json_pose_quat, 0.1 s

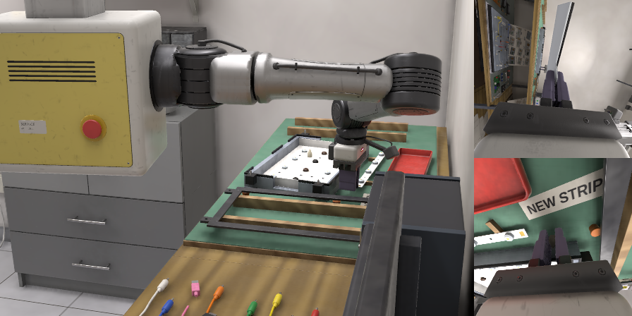R 324 -517 47, 1 0 -100, -96 29 0, 11. L 573 290 97, 27 -96 2, 0 2 100, 2. Base. Camera -1137 -469 586, 94 14 -31, 14 -99 -2
{"right": {"position": [0.324, -0.517, 0.047], "rotation": [0.003, -0.595, 0.803, -0.001], "gripper": 0.011}, "left": {"position": [0.573, 0.290, 0.097], "rotation": [0.708, 0.693, 0.098, 0.097], "gripper": 0.002}, "base": [0.000, 0.000, 0.000]}

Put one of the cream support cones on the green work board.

{"right": {"position": [0.325, -0.517, 0.045], "gripper": 0.000}, "left": {"position": [0.573, 0.290, 0.099], "rotation": [0.714, 0.686, 0.101, 0.094], "gripper": 0.000}}
